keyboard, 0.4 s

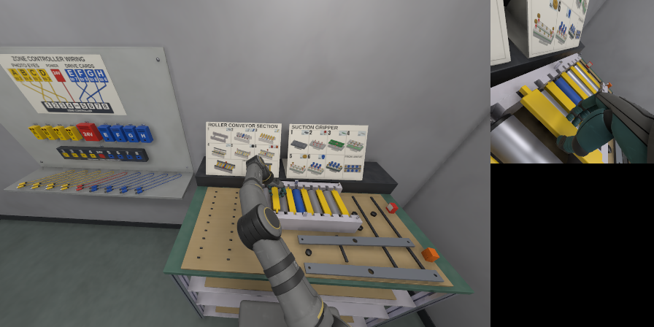R 148 597 545, 0 100 2, 100 0 -7, 25, tips 12 20 104, 17 58 105, 3 59 105. Base. Camera 714, 0 60 80, 100 0 0

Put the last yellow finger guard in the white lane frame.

> f9 x15
